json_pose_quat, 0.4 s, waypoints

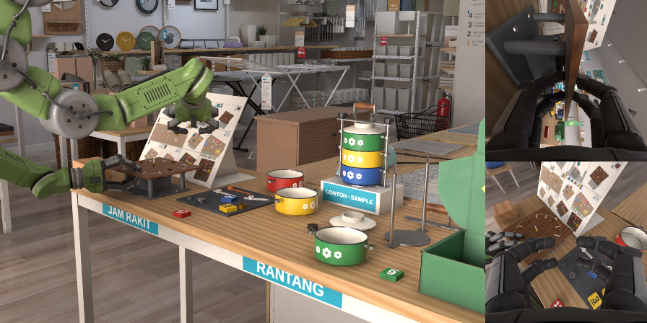R 597 -178 213, 64 51 -58, 63 -78 0, 28, tips 18 -22 130, 18 22 131, -18 22 130, -18 -22 130. L 568 12 69, 81 -58 3, -2 1 100, 4, tips 18 12 146, 18 -8 146, -18 -8 146, -18 12 148. Base. Camera -622 -1135 462, 82 53 -22, 55 -84 0
{"right": {"position": [0.597, -0.178, 0.213], "rotation": [0.154, -0.837, -0.294, -0.434], "gripper": 0.028, "thumb": [0.018, -0.022, 0.130], "index": [0.018, 0.022, 0.131], "middle": [-0.018, 0.022, 0.130], "ring": [-0.018, -0.022, 0.130]}, "left": {"position": [0.568, 0.012, 0.069], "rotation": [0.636, 0.620, 0.319, 0.329], "gripper": 0.004, "thumb": [0.018, 0.012, 0.146], "index": [0.018, -0.008, 0.146], "middle": [-0.018, -0.008, 0.146], "ring": [-0.018, 0.012, 0.148]}, "base": [0.000, 0.000, 0.000]}

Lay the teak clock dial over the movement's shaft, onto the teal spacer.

{"right": {"thumb": [0.018, -0.022, 0.131], "middle": [-0.018, 0.022, 0.131], "ring": [-0.018, -0.022, 0.131]}, "left": {"position": [0.569, 0.012, 0.069], "gripper": 0.021, "thumb": [0.019, 0.018, 0.146], "index": [0.018, -0.019, 0.146], "middle": [-0.018, -0.019, 0.146], "ring": [-0.018, 0.018, 0.146]}}
